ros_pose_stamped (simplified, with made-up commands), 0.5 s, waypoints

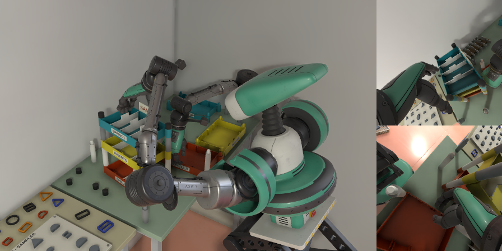R 447 44 61, 7 -41 -91, -12 90 -42, 22, tips 15 28 124, 24 65 126, 7 65 125, -10 41 63, -22 40 55. L 460 236 335, 0 0 -100, -100 0 0, 96, tips 15 12 123, 21 -106 124, 4 -106 125, -13 -107 122, -28 -104 102. Base. Camera -305 1003 978, 51 -67 -53, -78 -62 3
right_pose: {position: {x: 0.4472, y: 0.0439, z: 0.0609}, orientation: {x: -0.068, y: 0.974, z: -0.214, w: 0.019}}
right_gripper: {position: 0.0217}
right_thumb: {thumb_x: 0.0145, thumb_y: 0.0283, thumb_z: 0.1245}
right_index: {index_x: 0.0241, index_y: 0.0651, index_z: 0.1256}
right_middle: {middle_x: 0.0066, middle_y: 0.0649, middle_z: 0.1251}
right_ring: {ring_x: -0.0099, ring_y: 0.0405, ring_z: 0.0625}
right_little: {little_x: -0.0220, little_y: 0.0399, little_z: 0.0555}
left_pose: {position: {x: 0.4598, y: 0.2361, z: 0.3349}, orientation: {x: 0.707, y: -0.707, z: 0.000, w: 0.001}}
left_gripper: {position: 0.0960}
left_thumb: {thumb_x: 0.0151, thumb_y: 0.0120, thumb_z: 0.1231}
left_index: {index_x: 0.0211, index_y: -0.1057, index_z: 0.1242}
left_middle: {middle_x: 0.0040, middle_y: -0.1062, middle_z: 0.1253}
left_ring: {ring_x: -0.0125, ring_y: -0.1069, ring_z: 0.1215}
left_little: {little_x: -0.0281, little_y: -0.1044, little_z: 0.1022}
base: {forward: 0.0000, left: 0.0000, turn_left: 0.000}

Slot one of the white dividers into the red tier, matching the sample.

right_pose: {position: {x: 0.5079, y: 0.0153, z: 0.1409}, orientation: {x: -0.070, y: 0.983, z: -0.153, w: 0.073}}
right_gripper: {position: 0.0221}
right_thumb: {thumb_x: 0.0146, thumb_y: 0.0283, thumb_z: 0.1245}
right_index: {index_x: 0.0241, index_y: 0.0653, index_z: 0.1256}
right_middle: {middle_x: 0.0066, middle_y: 0.0647, middle_z: 0.1251}
right_ring: {ring_x: -0.0099, ring_y: 0.0406, ring_z: 0.0654}
right_little: {little_x: -0.0219, little_y: 0.0397, little_z: 0.0591}
left_pose: {position: {x: 0.4595, y: 0.2360, z: 0.3353}, orientation: {x: 0.708, y: -0.707, z: 0.000, w: 0.000}}
